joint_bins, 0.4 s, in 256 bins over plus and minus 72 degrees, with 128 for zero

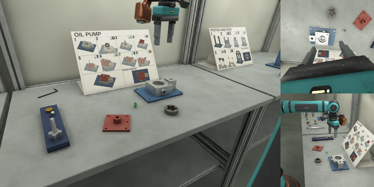R joints 32 -5 93 0 93 -32, 515 -287 261, 0 0 -100, 0 100 0, 76. Camera 120 297 375, 59 -67 -45, -74 -67 3

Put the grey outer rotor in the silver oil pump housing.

129 118 148 128 118 127 176
